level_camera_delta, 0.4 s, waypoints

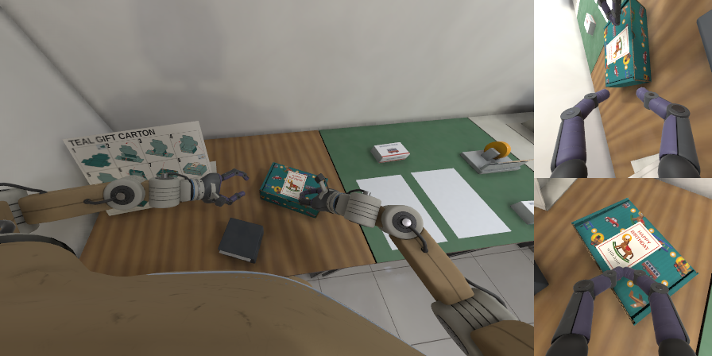R 133 551 315, -38 72 59, 84 -1 55, 0, tips 0 -6 145, 0 5 146. L -80 505 319, 71 56 42, -25 76 -59, 39, tips 0 28 147, 0 -28 147. Base. Head 14 55. Camera 657, 0 82 57, 100 0 0

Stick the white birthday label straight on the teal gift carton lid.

R545455460503539501533t500478501i500521500 L500500499500500500500t500500500i500501500 B500500500
